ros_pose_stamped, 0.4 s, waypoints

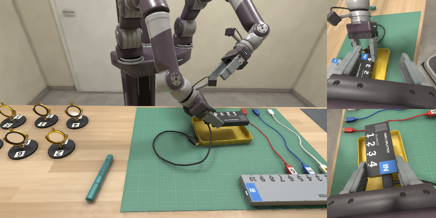R 556 -173 928, 45 61 -65, 81 -58 1, 60. L 484 -84 1033, -11 -81 -58, -75 45 -48, 80. Camera 784 -638 1305, -59 56 -58, 67 74 3
right_pose: {position: {x: 0.5558, y: -0.1729, z: 0.9279}, orientation: {x: -0.808, y: -0.416, z: -0.373, w: 0.187}}
right_gripper: {position: 0.0597}
left_pose: {position: {x: 0.4835, y: -0.0839, z: 1.0326}, orientation: {x: 0.345, y: -0.819, z: 0.394, w: 0.233}}
left_gripper: {position: 0.0797}

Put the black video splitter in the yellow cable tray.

right_pose: {position: {x: 0.5549, y: -0.1736, z: 0.9306}, orientation: {x: -0.808, y: -0.414, z: -0.376, w: 0.187}}
right_gripper: {position: 0.0497}
left_pose: {position: {x: 0.4818, y: -0.0843, z: 1.0335}, orientation: {x: 0.344, y: -0.820, z: 0.393, w: 0.234}}
